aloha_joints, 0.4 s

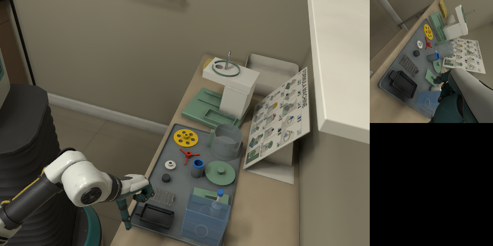R joints 5 45 129 52 -73 -38, 461 -303 917, 38 -23 -90, 52 85 1, 72, tips 15 -12 123, 15 105 124, 6 43 74, -10 40 66, -21 39 60. Torso joints 318. Base. Camera 446 -747 1633, 17 72 -67, 99 -13 11
[0.084, 0.785, 2.248, 0.900, -1.278, -0.658, 0.75, 0.015, -0.012, 0.123, 0.015, 0.105, 0.124, 0.006, 0.043, 0.074, -0.010, 0.040, 0.066, -0.021, 0.039, 0.060, 0.318, 0.000, 0.000, 0.000]

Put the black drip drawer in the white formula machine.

[0.102, 0.663, 2.252, 0.873, -1.328, -0.827, 0.75, 0.015, -0.012, 0.123, 0.016, 0.106, 0.124, 0.006, 0.044, 0.074, -0.010, 0.040, 0.066, -0.022, 0.039, 0.060, 0.318, 0.000, 0.000, 0.000]
